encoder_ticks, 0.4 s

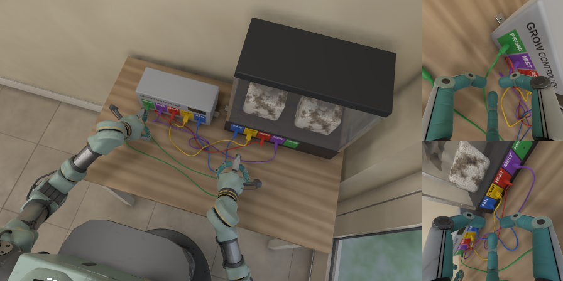R joints 3 20 -21 129 14 -81 -126, 514 -200 129, 88 0 -47, -47 0 -88, 28, tips 0 -22 132, 19 11 133, -19 11 133. L joints 27 22 -29 104 49 -100 -125, 579 178 66, 57 -9 -81, 80 -13 58, 24, tips 0 20 132, 17 -10 132, -17 -10 132. Torso joints 435. Base. Camera 184 -168 1101, 36 7 -93, 28 -96 4
2087,2271,1810,3513,2209,1126,613,28,0,-22,132,19,11,133,-19,11,133,2352,2297,1714,3234,2611,912,628,24,0,20,132,17,-10,132,-17,-10,132,435,0,0,2048

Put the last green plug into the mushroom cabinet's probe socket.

2088,2271,1810,3514,2211,1123,613,28,0,-22,132,19,11,132,-19,10,132,2476,2366,1719,3079,3067,519,746,24,0,20,133,18,-10,133,-17,-10,133,434,0,0,2048
